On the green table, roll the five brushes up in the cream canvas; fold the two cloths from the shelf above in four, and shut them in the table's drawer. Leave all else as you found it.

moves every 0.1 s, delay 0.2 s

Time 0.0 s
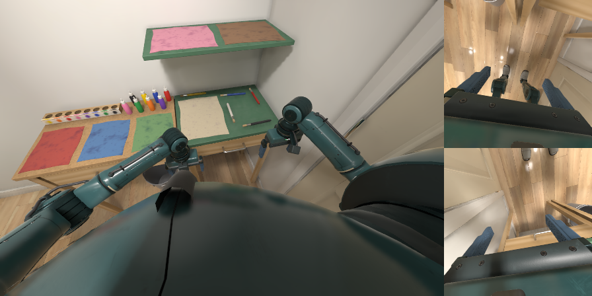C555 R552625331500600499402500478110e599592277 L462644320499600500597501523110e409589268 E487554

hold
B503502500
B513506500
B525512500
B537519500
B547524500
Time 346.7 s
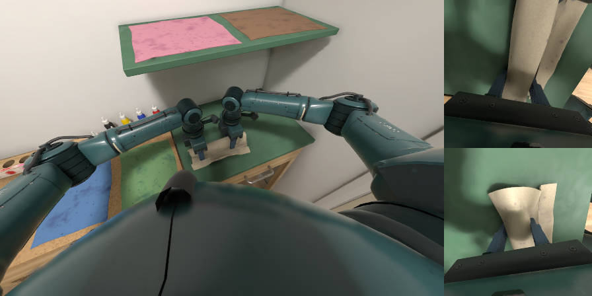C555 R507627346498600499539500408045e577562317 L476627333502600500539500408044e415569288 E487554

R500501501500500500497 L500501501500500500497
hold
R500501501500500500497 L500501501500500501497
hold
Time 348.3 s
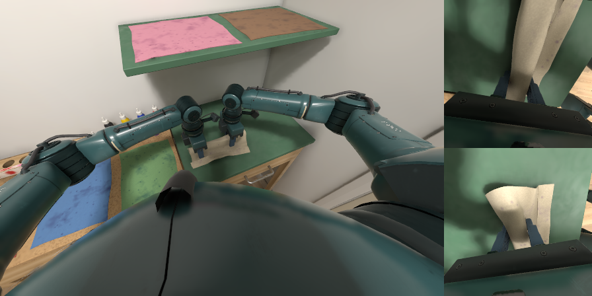C555 R507623346498600500540500408032e577561318 L476624333502600501540500408032e415568288 E487554

R499487503 L499487503
R498487504499500500497 L499487504500501500497
R497487504 L499487504
R498487505500500500497 L498487505500500500497
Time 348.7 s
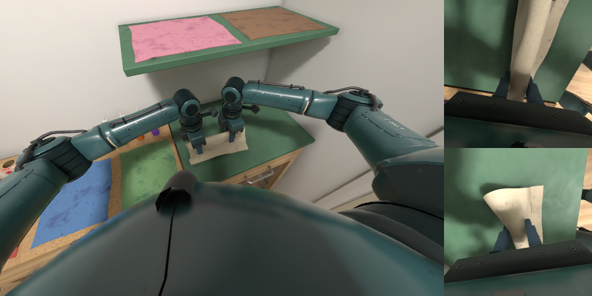C555 R506618347498600500540500408026e577559319 L475619334502600501540500408026e414565289 E487554

R498488505 L498488505
R498489505500500500497 L498489505500500500497
R498491504 L498491505
R498493504500501500497 L498493504499500500497
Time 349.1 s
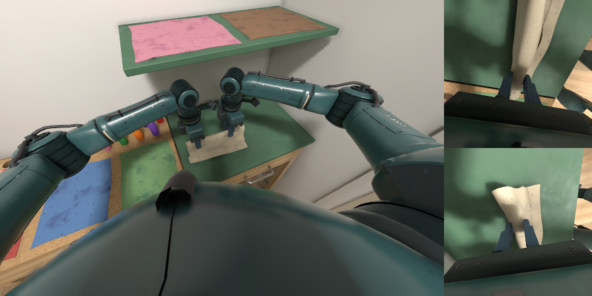C555 R506613349498600499540500408023e576557319 L475614336502600501539500408023e414563290 E487554

L499496502
R500499501500500500497 L500498501500500500497
R500500500 L500500500
R500500500500500500497 L500500500500500500497
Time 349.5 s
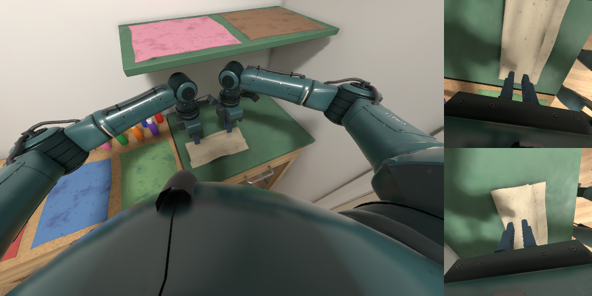C555 R505610351498600499539500408017e575556320 L474611337502600500539499408017e415562291 E487554

hold
R500500500500500500497 L500500500500500500497
hold
R500500500500500500497 L500500500500500500497
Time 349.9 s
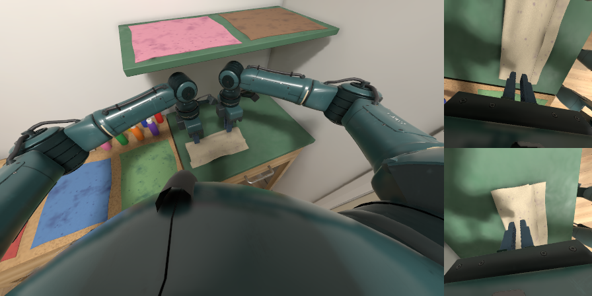C555 R505610351498600499539500408007e575556320 L474611337502600500539499408007e415562291 E487554

hold
R500500500500500500508 L500500500500500500508
R500501500 L500501500
R500501500500500500523 L500501501500500500519
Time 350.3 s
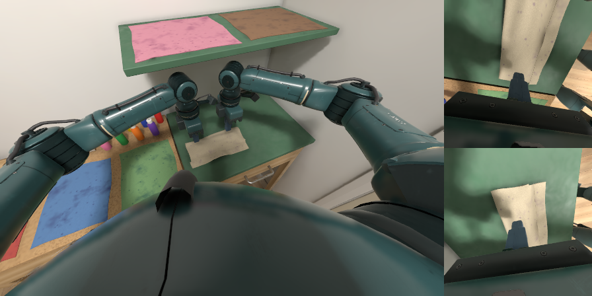C555 R505610351498600499539500408000e575556320 L474611337502600500539499408000e415562291 E487554

R500502501 L499502501
R499503502500500500527 L499503501500500500527
R499504502 L499504501
R499504501500500500528 L499504502500500500528
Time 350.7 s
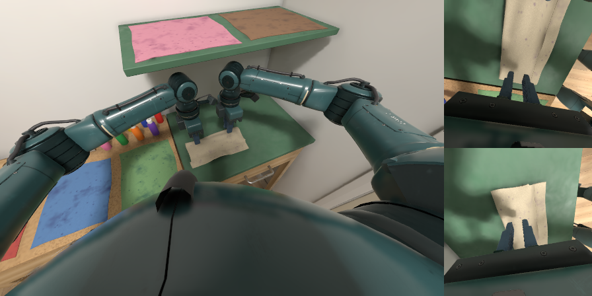C555 R505611351498600499539500408027e574556320 L474611338502600500539499408027e415562291 E487554

R500504501 L500504502
R500504502500500500528 L500504501500500500528
R499504502 L499504501
R499505501500500500525 L499505502500500500525
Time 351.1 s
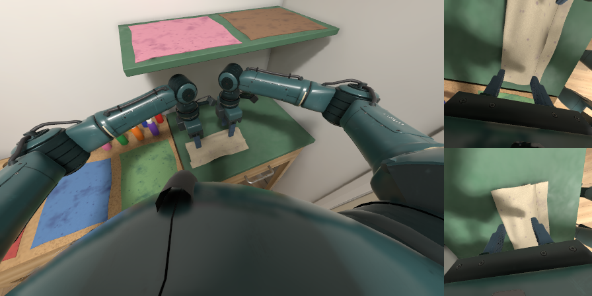C555 R505612351498600499539500408059e574557320 L474613338502600500539499408059e415562291 E487554

R499506501 L499506502
R500507502500500500511 L500507501501500500511
R499510502 L500509501
R499513501 L499513501
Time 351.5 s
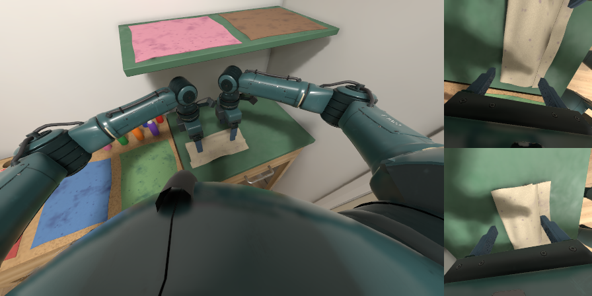C555 R504614352498600499539500408093e573557320 L473615339502600500539499408093e415563290 E487554

R500516500 L499516502
R500516501 L500516501
R500513501 L500513500
R500510501 L500509501
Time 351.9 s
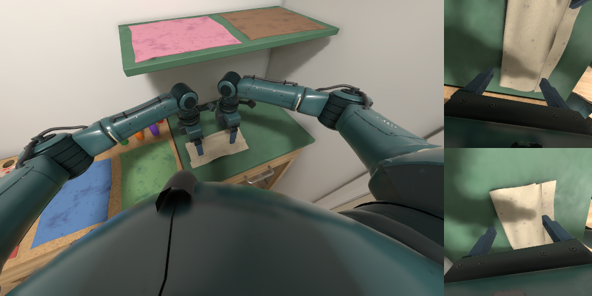C555 R504621353498600499539500408097e572560319 L473621340502600501539500408097e416566289 E487554

R500507500 L500507501
R499505500 L500505500
R500504500 L500505499
R500504500 L500504500
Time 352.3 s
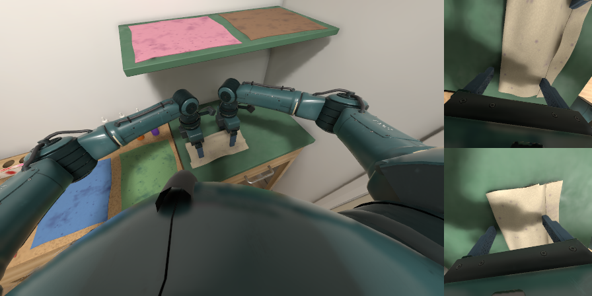C555 R504624353498600499539500408097e572562319 L473625340502600501539500408097e417567289 E487554

R500504500 L500503500
L500502500
R500501500
hold
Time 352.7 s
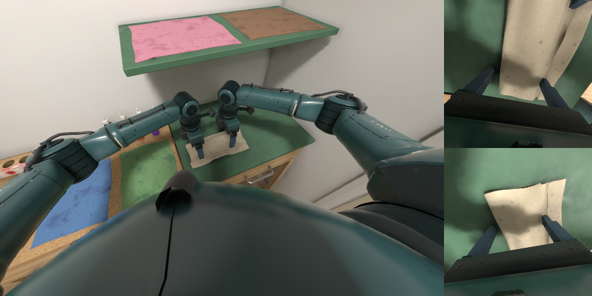C555 R504626353498600499539500408097e571563319 L473626340502600501539500408097e417568289 E487554

hold
R500501500500500500497 L500500500500500500497
hold
R500501500500500500497 L500501500500500500497
R500500500500500500497
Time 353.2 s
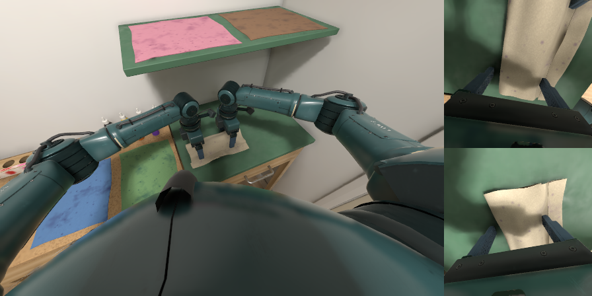C555 R504626353498600499539500408096e571563319 L473627340502600501539500408094e417568289 E487554

L500501501500500500497
R500500500501500500497
L500500500500500500497
R500500500500500500497
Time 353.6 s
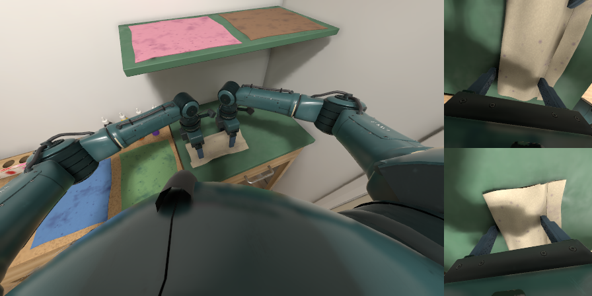C555 R504626353498600499539499408091e571563319 L473627340502600501539500408088e417568289 E487554

L500500500500500500497
R500500500500500500497
L500500500500500500497
R500500501500500500497
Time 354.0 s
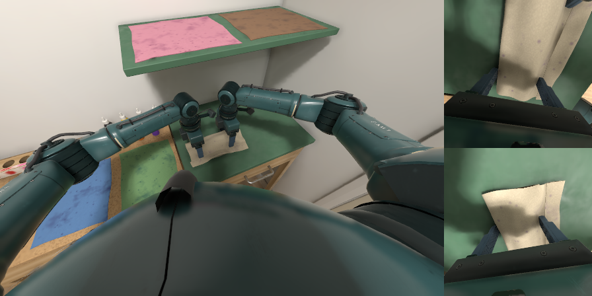C555 R504626353498600499539500408082e571563319 L473627340502600501539500408083e417568289 E487554

hold
R500500500
hold
hold
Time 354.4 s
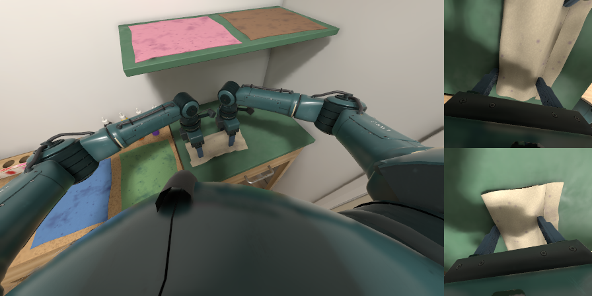C555 R504626353498600499539500408079e571563319 L473627340502600501539500408080e417568289 E487554

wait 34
R500500500500500500497 L500500500500500500497
hold
R500500500500500500497 L500500500500500500497
L500500500500500500497
R500500500500500500497 L500500500500500500497
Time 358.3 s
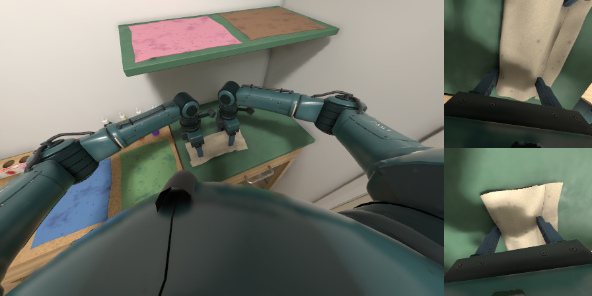C555 R504626353498600499539500408074e571563319 L473627340502600501539500408075e417568289 E487554

L500500500500500500497
R500500500500500500497 L500500500500500500497
L500500500500500500497
R500500500500500500497 L500500500500500500497
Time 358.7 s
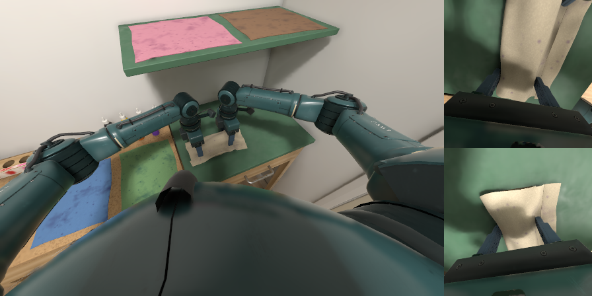C555 R504626353498600499539500408068e571563319 L473627340502600501539500408069e417568289 E487554

L500501500500500500497
R500500500500500500497 L500501500500500500497
L500500500500500500497
L500500500500500500497
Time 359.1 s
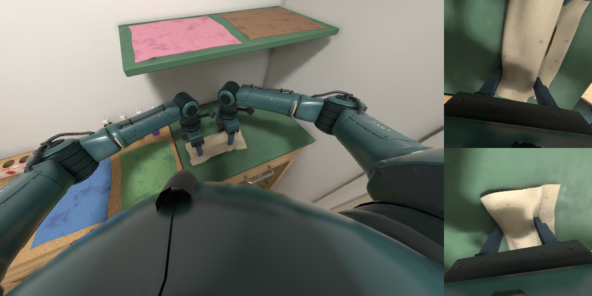C555 R504626353498600499539500408062e571563319 L473627340502600501539500408063e417568289 E487554

hold
hold
hold
hold
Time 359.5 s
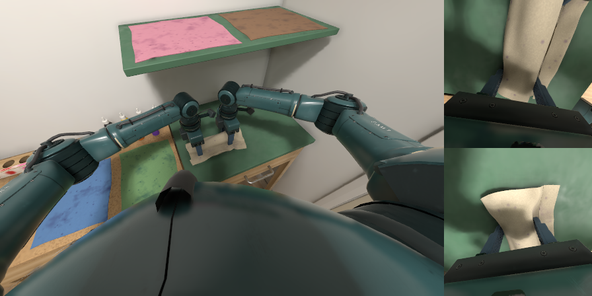C555 R504626353498600499539500408062e571563319 L473627340502600501539500408061e417568289 E487554

hold
hold
hold
hold
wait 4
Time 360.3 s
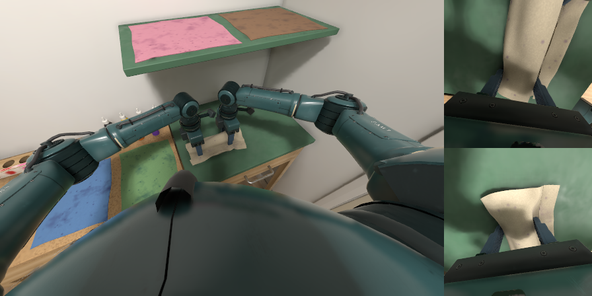C555 R504626353498600499539500408062e571563319 L473627340502600501539500408061e417568289 E487554

hold
hold
hold
hold
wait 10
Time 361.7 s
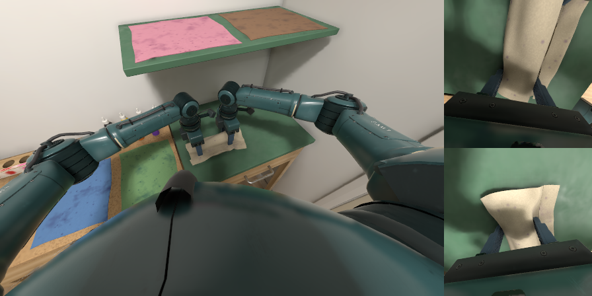C555 R504626353498600499539500408062e571563319 L473627340502600501539500408061e417568289 E487554

hold
hold
hold
hold
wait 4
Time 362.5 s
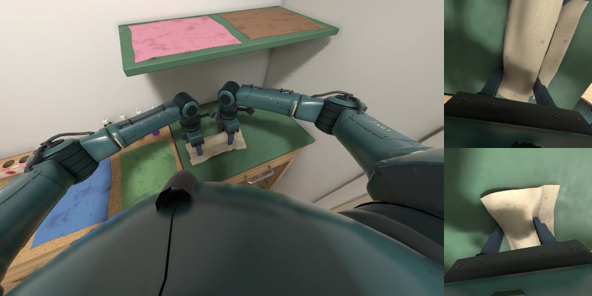C555 R504626353498600499539500408062e571563319 L473627340502600501539500408061e417568289 E487554

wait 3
R500500500500500500497 L500500500500500500497
hold
L500500500500500500497
R500501500500500500497
L500501500500500500497
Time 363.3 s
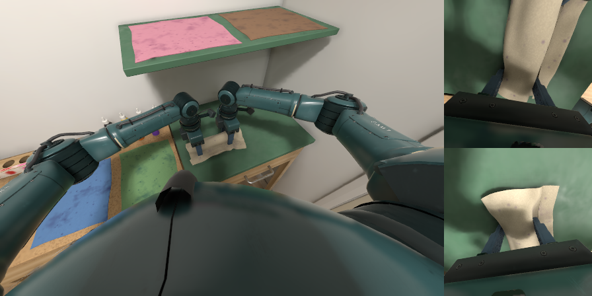C555 R504626353498600499539500408059e571563319 L473627340502600501539500408057e417568289 E487554

R500500500500500500497
L500501500500500500497
R500500500500500500497
L500500500500500500497
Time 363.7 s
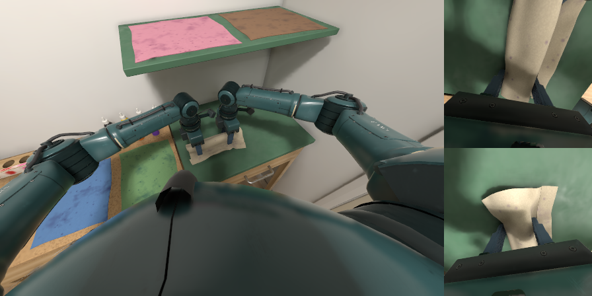C555 R504626353498600499539500408054e571563319 L473627340502600501539500408051e417568289 E487554

R500500500500500500497
L500500500500500500497
R500500501500500500497
L500500500500500500497
